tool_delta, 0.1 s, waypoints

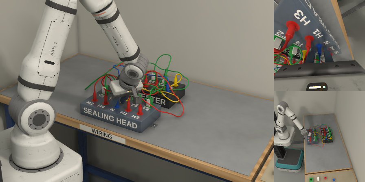R -54 727 1421, -28 83 48, -87 -1 -50, 26. Base. Camera 805, 1 43 90, 100 -2 0

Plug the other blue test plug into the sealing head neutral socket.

R494499460500500500501 B500500500
